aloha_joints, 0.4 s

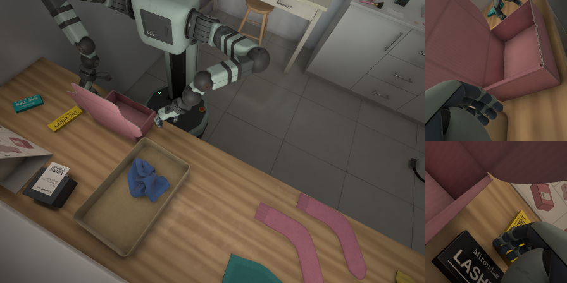R joints 127 23 27 127 41 31 9, 464 -206 776, -1 0 -100, 98 -20 -1, 68, tips 12 -1 104, 18 80 105, 4 80 105, -10 80 102. L joints 117 63 65 115 46 -15 -92, 460 201 866, 0 0 -100, -50 87 0, 44, tips 12 -11 104, 18 -67 105, 3 -67 105, -10 -68 102. Torso joints 624. Base. Camera 881 473 1664, -45 -7 -89, -35 93 11
[2.043, 1.105, 1.129, 2.005, 0.807, -0.256, -1.613, 0.54, 0.012, -0.011, 0.104, 0.018, -0.067, 0.105, 0.003, -0.067, 0.105, -0.010, -0.068, 0.102, 2.222, 0.405, 0.473, 2.211, 0.710, 0.546, 0.163, 0.84, 0.012, -0.001, 0.104, 0.018, 0.080, 0.105, 0.004, 0.080, 0.105, -0.010, 0.080, 0.102, 0.624, 0.000, 0.000, 0.000]

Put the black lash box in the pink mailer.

[2.043, 1.105, 1.129, 2.005, 0.807, -0.256, -1.613, 0.55, 0.012, -0.011, 0.104, 0.017, -0.067, 0.105, 0.003, -0.067, 0.105, -0.010, -0.069, 0.102, 2.135, 0.388, 0.456, 2.175, 0.675, 0.610, 0.153, 0.84, 0.013, -0.001, 0.105, 0.018, 0.080, 0.105, 0.004, 0.080, 0.105, -0.010, 0.080, 0.102, 0.624, 0.000, 0.000, 0.000]
